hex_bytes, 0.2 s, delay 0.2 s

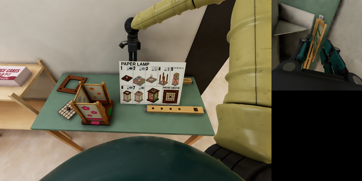R -18 532 692, 0 100 0, 3 0 100, 34. Base. Head -15 52. Camera 745, 0 78 62, 100 0 0

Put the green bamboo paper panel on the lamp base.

8097FE80E800800800B24800800800800800
